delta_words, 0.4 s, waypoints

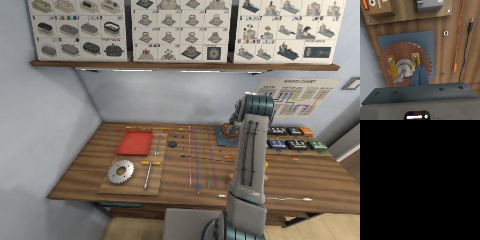R 372 661 629, 0 100 0, -6 0 -100, 1. Base. Head 2 41. Camera 760, 0 66 75, 100 0 0

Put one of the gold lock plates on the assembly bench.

R up 12 near 1 tipaway 0 close 1 B500500500
